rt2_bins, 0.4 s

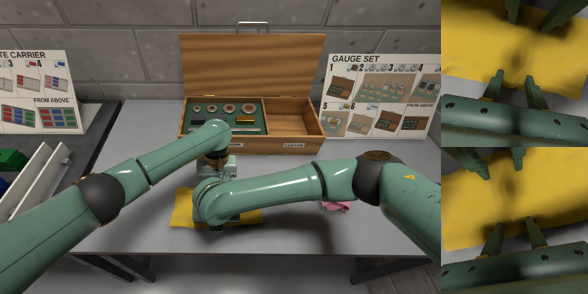R 353 10 16, 21 0 -98, 0 -100 0, 39. L 447 10 16, -20 0 -98, -3 100 0, 39. Base. Head 0 50. Camera 124 0 603, 64 0 -77, 0 -100 0

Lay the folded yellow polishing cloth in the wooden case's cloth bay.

0 128 128 128 128 129 128 176 128 128 128 127 128 129 177 128 128 128 128 128
